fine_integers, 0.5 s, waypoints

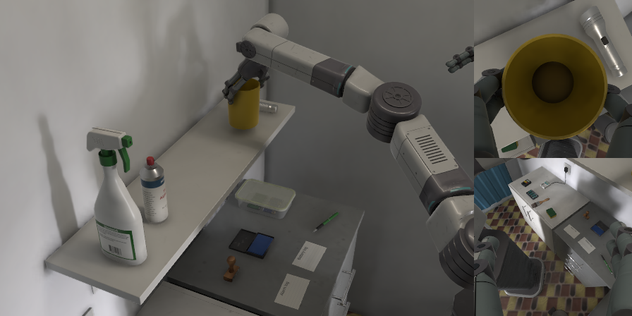R 430 -71 255, -10 80 -60, 99 12 -1, 126, tips 0 -75 146, 12 74 147, -12 74 147. L 793 401 128, 44 13 -89, 29 -96 0, 86, tips 0 54 145, 12 -49 146, -12 -49 146. Camera -444 863 753, 79 -28 -54, -34 -94 -1
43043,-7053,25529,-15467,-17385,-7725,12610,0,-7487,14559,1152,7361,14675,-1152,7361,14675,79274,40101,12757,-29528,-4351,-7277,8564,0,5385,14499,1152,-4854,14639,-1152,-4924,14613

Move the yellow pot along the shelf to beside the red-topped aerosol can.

42962,-7062,25554,-15465,-17395,-7740,12610,0,-7487,14560,1152,7360,14675,-1151,7360,14675,65559,54902,13243,-28425,-7429,-6978,7104,0,3928,14509,1152,-3677,14636,-1151,-3649,14608
